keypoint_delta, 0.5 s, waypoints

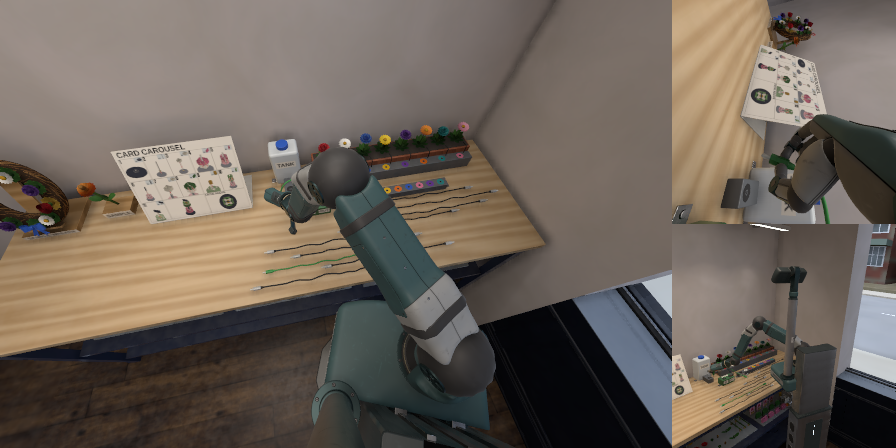R -211 752 561, 2 75 66, -93 -22 29, 2, tips 18 34 106, 19 57 108, 6 45 63. Base. Head 11 60. Camera 890, 0 86 50, 100 0 0

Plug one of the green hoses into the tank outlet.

R501552597522464531529471526t501515492i502486491m500499500 B500500500 E499499
